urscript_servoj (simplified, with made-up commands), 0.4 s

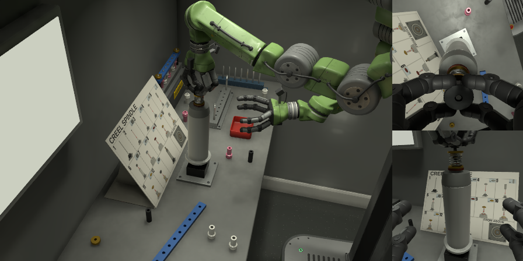R joints -40 -32 9 108 83 34 -8, 464 -41 1030, 98 18 -9, 18 -98 0, 112, tips 18 -64 146, 18 64 147, -18 64 147, -18 -64 146. L joints -22 34 49 27 126 140 116, 609 -12 1116, 1 0 -100, -86 52 0, 5, tips 19 11 130, 18 -10 130, -18 -8 130, -18 10 130. Torso joints 840. Base. Camera 415 1080 1812, 14 -78 -61, -98 -19 1
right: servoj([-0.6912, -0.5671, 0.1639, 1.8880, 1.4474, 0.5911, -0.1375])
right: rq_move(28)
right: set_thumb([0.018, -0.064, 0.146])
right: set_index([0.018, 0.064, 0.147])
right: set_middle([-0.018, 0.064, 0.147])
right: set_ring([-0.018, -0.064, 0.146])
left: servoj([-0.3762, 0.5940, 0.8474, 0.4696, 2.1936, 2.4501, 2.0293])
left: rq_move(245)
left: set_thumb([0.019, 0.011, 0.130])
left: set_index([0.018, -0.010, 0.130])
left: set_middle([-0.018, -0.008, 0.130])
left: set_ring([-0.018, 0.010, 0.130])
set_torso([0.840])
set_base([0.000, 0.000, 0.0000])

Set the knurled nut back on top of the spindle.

right: servoj([-0.6916, -0.5590, 0.1517, 1.8958, 1.4547, 0.5917, -0.1462])
right: rq_move(29)
right: set_index([0.018, 0.063, 0.147])
right: set_middle([-0.018, 0.065, 0.147])
left: servoj([-0.3730, 0.5972, 0.9655, 0.2742, 2.2851, 2.3222, 1.2151])
left: rq_move(255)
left: set_thumb([0.019, 0.009, 0.127])
left: set_index([0.018, -0.002, 0.126])
left: set_middle([-0.018, -0.002, 0.126])
left: set_ring([-0.018, 0.001, 0.126])
set_base([0.000, 0.000, 0.0002])
